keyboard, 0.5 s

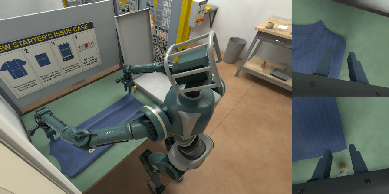R -132 849 929, -5 100 -1, -71 -3 70, 35. L -564 848 487, -15 98 -12, -70 -2 71, 31. Base. Camera 907, 1 70 71, 100 -2 0

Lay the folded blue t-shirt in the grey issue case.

R> d18 r37 s18 i2 j2 z15 L> d19 r36 s17 i2 j2 z19
